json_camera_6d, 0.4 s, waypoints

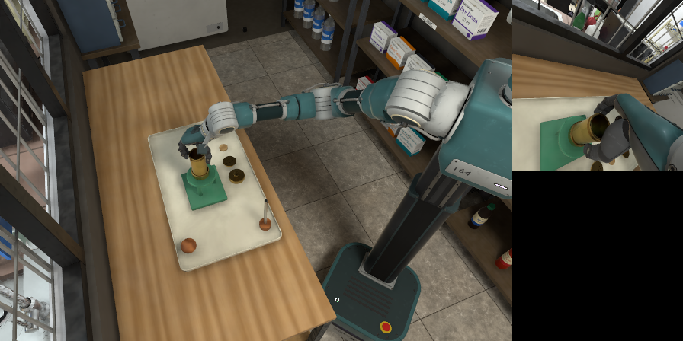R -187 -43 1140, 2 59 80, -93 -28 23, 58, tips 15 11 125, 24 83 125, 7 83 126, -10 40 66, -21 39 59. Base. Camera 1861, -1 -59 -81
{"arm": {"position": [-0.187, -0.043, 1.140], "rotation": [-0.362, 0.754, -0.549, -0.932, -0.279, 0.231], "gripper": 0.058, "thumb": [0.015, 0.011, 0.125], "index": [0.024, 0.083, 0.125], "middle": [0.007, 0.083, 0.126], "ring": [-0.010, 0.040, 0.066], "little": [-0.021, 0.039, 0.059]}, "base": [0.000, 0.000, 0.000]}

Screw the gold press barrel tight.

{"arm": {"position": [-0.186, -0.044, 1.140], "rotation": [0.395, 0.734, -0.552, -0.919, 0.324, -0.226], "gripper": 0.057, "thumb": [0.015, 0.010, 0.125], "index": [0.024, 0.083, 0.125], "middle": [0.007, 0.084, 0.126], "ring": [-0.010, 0.040, 0.066], "little": [-0.021, 0.039, 0.059]}, "base": [0.000, 0.000, 0.000]}
